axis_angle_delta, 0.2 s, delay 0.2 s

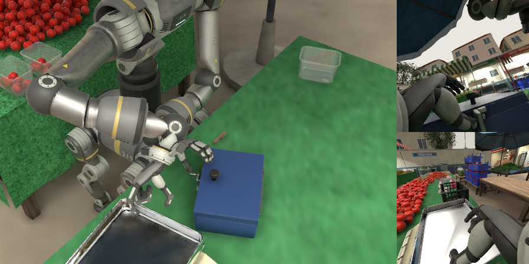R 568 -516 244, 58 -37 -73, -54 -84 0, 40, tips 12 3 97, 12 76 98, 5 37 62, -8 34 55, -18 32 50. L 502 -245 112, 87 -21 -45, -50 -33 -80, 61, tips 11 -3 104, 18 -76 105, 3 -76 105, -10 -77 102, -23 -78 91. Camera 1052 -976 1129, -44 58 -69, 79 61 0

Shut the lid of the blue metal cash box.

right position: 0.0 0.0 0.0; gripper: 4.0; thumb: 0.0 0.0 0.0; middle: 0.0 0.0 -0.1; ring: 0.0 0.0 0.0; little: 0.0 0.0 0.0
left position: -3.3 1.9 6.1; rotation: -0.91 -0.38 0.15 0.2; gripper: 6.1; thumb: 0.2 0.0 0.1; index: 0.0 0.1 0.0; middle: 0.0 -0.1 0.0; ring: 0.0 0.0 0.0; little: 0.0 0.0 0.0
